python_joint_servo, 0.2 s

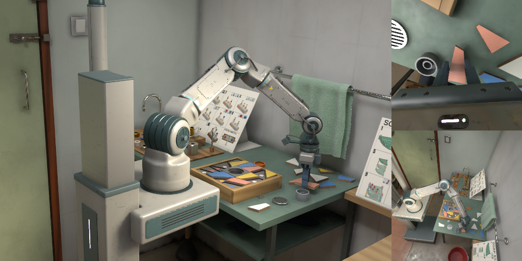R joints -14 59 -43 91 49 51 17, 612 -136 43, 0 -1 -100, 90 44 -1, 30. Torso joints 507. Base. Camera -771 -1030 717, 65 70 -29, 74 -67 3
arm.servo_j([-0.249, 1.032, -0.754, 1.580, 0.849, 0.882, 0.289])
arm.gripper.move(0.030)
torso.move(0.507)
base.move(0.000, 0.000, 0.000)

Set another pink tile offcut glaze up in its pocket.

arm.servo_j([-0.307, 0.908, -0.736, 1.692, 0.768, 0.850, 0.052])
arm.gripper.move(0.027)
